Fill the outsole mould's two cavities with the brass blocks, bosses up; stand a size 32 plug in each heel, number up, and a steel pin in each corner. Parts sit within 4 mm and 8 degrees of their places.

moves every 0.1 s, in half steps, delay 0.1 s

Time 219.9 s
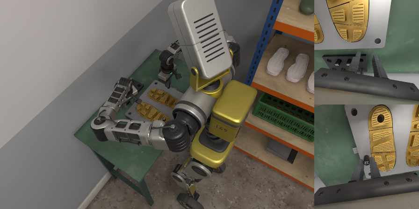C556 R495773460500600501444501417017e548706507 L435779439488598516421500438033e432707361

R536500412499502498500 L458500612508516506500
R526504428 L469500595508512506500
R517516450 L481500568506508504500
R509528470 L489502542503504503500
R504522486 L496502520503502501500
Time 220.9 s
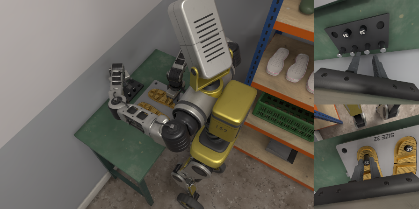C556 R504778437501600501443501418017e536715501 L423779468486596525414500449033e445710385

R500516500 L503534501e511512507
R500520500 L503530501e510508509
R500522500499500503500 L503524501
R500518500 L500518500
R500514500
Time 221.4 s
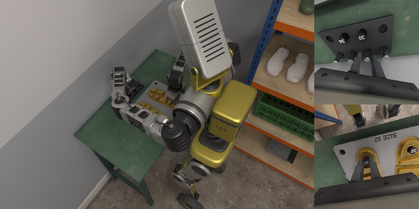C556 R504782437500600500443500418017e537717501 L423786468485596525414500449026e447713387

R500512500 L500502500
hold
hold
R500502500500500500510 L500500500500500500484
R500502500500500500508
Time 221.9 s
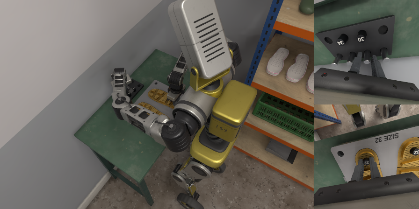C556 R504784437499600500443500418017e537718501 L423788468485595525414500449026e448714387

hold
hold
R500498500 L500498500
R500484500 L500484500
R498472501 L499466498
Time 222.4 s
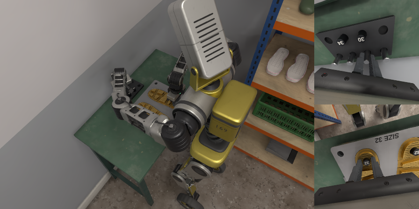C556 R504784437500600500443500418025e537718501 L424787468485596525414500449015e448714387

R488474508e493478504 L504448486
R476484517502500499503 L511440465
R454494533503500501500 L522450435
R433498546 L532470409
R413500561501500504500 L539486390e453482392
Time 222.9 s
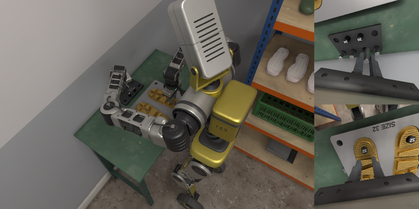C556 R497779442499600501443500418028e536714502 L427775458484595526414499449016e438707376

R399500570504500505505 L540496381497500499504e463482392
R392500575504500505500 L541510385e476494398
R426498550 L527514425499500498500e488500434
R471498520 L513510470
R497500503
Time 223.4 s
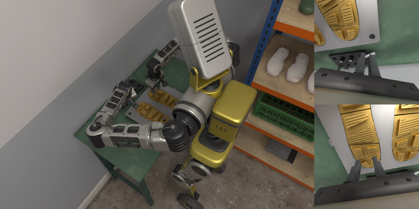C556 R475779458496600503443500418033e532710501 L435775433484595526414500449010e430704351

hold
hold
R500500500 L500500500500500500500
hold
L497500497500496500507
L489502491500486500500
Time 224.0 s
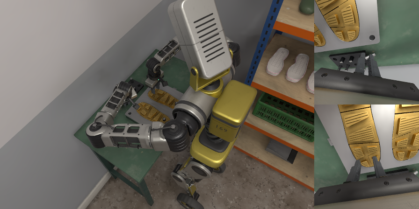C556 R475779458496600503443500418033e532710501 L435775433485595526414500449010e430704351

L477506482500470500508
L464508470499450498500
L454510463497432497508
L447512461497418497500e502510499
L450514471499408498500e503510516
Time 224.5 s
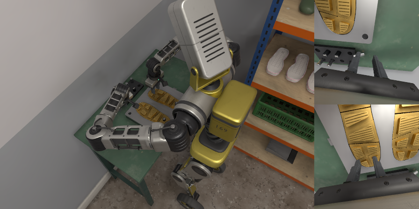C556 R475779458496600503443500418033e532710501 L428776427478596518437500422033e430706348

L459516484499406498500e506512530
L473516501499406496500
L486514520501406496500
L496512539501406497500
L509508556501408497500
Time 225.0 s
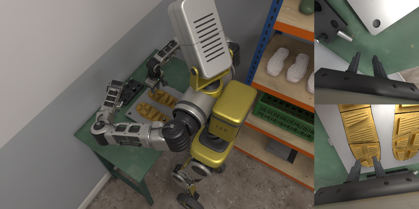C556 R475779458496600503443500418033e532710501 L418780425476597495518500402033e432710357

L516504566502414499500e542510598
L520502565502424499500e547502594
L516504554502440499500
L512514536502462499500
L505516520503480501500
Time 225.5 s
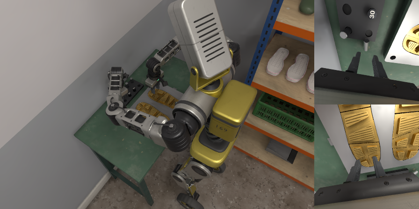C556 R475779458496600503443500418033e532710501 L422782441487597481580499440033e444714382

L501508508
hold
hold
L500500500500500500500
hold
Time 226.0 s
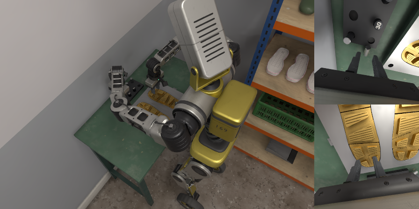C556 R475779458496600503443500418033e532710501 L423784443488598481585500447033e447715385

hold
L499516503500498500497
L499532503500498500492
L500534500498498501500
L500524500
hold
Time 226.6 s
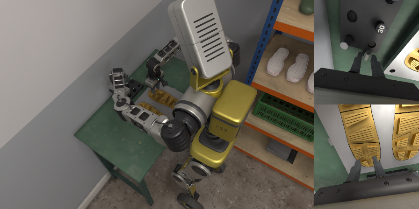C556 R475779458496600503443500418033e532710501 L423790443489597480586500449025e449717387

hold
L500500500
hold
L500500500500500500475
hold
hold
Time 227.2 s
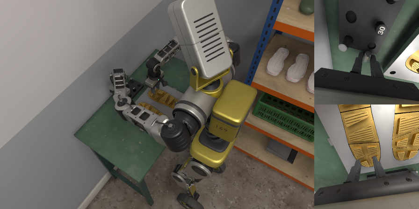C556 R475779458496600503443500418033e532710501 L423790443488597480586500449015e450718388

hold
L500498500
L500484500
L499468498502500499500
L504454494505504490500
R496500501 L513452487511510477500
